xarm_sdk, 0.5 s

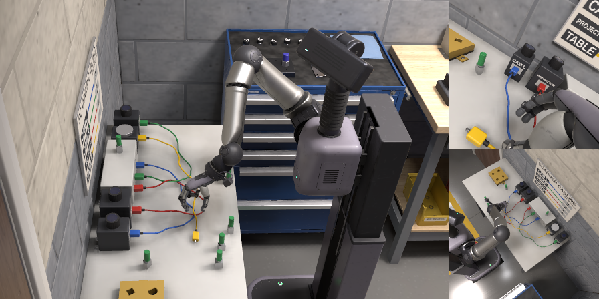R 439 81 91, 3 32 -95, 99 -11 0, 34, tips 12 16 105, 20 62 105, 6 63 105, -8 34 55. Base. Camera 485 1264 1311, -8 -76 -64, -100 6 5
arm.set_servo_cartesian([438.7, 81.2, 91.0, -179.8, -18.6, 83.6])
arm.set_gripper_position(357)
arm.move_thumb(12.4, 16.1, 104.6)
arm.move_index(20.2, 62.3, 105.0)
arm.move_middle(5.7, 62.7, 104.7)
arm.move_ring(-8.4, 33.8, 55.0)
base.move(0.0, 0.0, 0.0)

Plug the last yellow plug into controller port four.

arm.set_servo_cartesian([436.1, 95.6, 88.4, -180.1, -18.8, 88.9])
arm.set_gripper_position(358)
arm.move_thumb(12.4, 15.9, 104.7)
arm.move_index(20.2, 62.8, 105.0)
arm.move_middle(6.1, 63.2, 104.7)
arm.move_ring(-8.6, 33.9, 54.7)
base.move(0.2, 0.1, 0.0)
